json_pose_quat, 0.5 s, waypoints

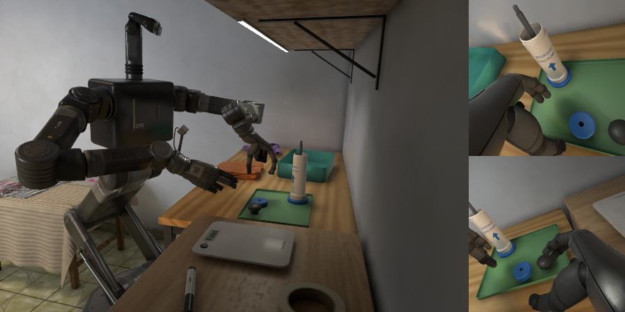R 469 -27 115, 9 83 -55, 99 -11 0, 64, tips 15 7 125, 24 86 125, 6 86 126, -10 40 66, -21 39 60. L 512 129 120, 7 -19 -98, -60 -79 11, 68, tips 15 -5 125, 24 -88 125, 7 -88 126, -10 -41 66, -21 -39 60. Base. Camera 1055 -819 437, -55 80 -24, 82 57 1
{"right": {"position": [0.469, -0.027, 0.115], "rotation": [0.316, -0.656, -0.589, -0.351], "gripper": 0.064, "thumb": [0.015, 0.007, 0.125], "index": [0.024, 0.086, 0.125], "middle": [0.006, 0.086, 0.126], "ring": [-0.010, 0.040, 0.066], "little": [-0.021, 0.039, 0.060]}, "left": {"position": [0.512, 0.129, 0.120], "rotation": [0.078, 0.945, -0.312, 0.063], "gripper": 0.068, "thumb": [0.015, -0.005, 0.125], "index": [0.024, -0.088, 0.125], "middle": [0.007, -0.088, 0.126], "ring": [-0.010, -0.041, 0.066], "little": [-0.021, -0.039, 0.060]}, "base": [0.000, 0.000, 0.000]}

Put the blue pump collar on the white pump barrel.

{"right": {"position": [0.469, -0.027, 0.114], "rotation": [0.315, -0.656, -0.589, -0.351], "gripper": 0.063, "little": [-0.021, 0.040, 0.059]}, "left": {"position": [0.532, 0.097, 0.047], "rotation": [-0.001, 0.978, -0.210, -0.002], "index": [0.024, -0.089, 0.125], "middle": [0.007, -0.089, 0.126]}}
